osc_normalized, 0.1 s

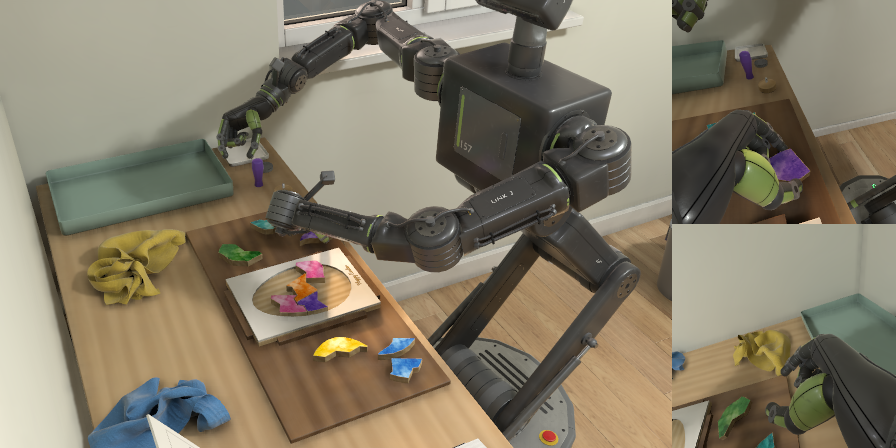R 440 -395 169, 44 65 -61, 83 -56 0, 23, tips 15 20 124, 15 74 126, 6 43 74, -10 40 66, -21 39 60. L 350 -212 35, -54 5 -84, 8 100 1, 24, tips 15 -20 124, 15 -72 125, 6 -45 62, -10 -42 56, -22 -42 51. Base. Camera 1010 866 953, -45 -68 -58, -84 55 0

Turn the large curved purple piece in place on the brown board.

[0.000, 0.000, 0.000, 0.000, 0.000, 0.000, 0.51, 0.000, 0.000, 0.000, 0.000, 0.000, 0.000, 0.000, 0.000, 0.000, 0.000, 0.000, 0.000, 0.000, 0.000, 0.000, -0.002, 0.000, -0.009, 0.000, 0.000, 0.000, 0.83, 0.000, 0.000, 0.000, -0.003, -0.009, -0.004, 0.000, 0.000, 0.000, 0.000, 0.000, 0.000, 0.000, 0.000, 0.000, 0.000, 0.000, 0.000]
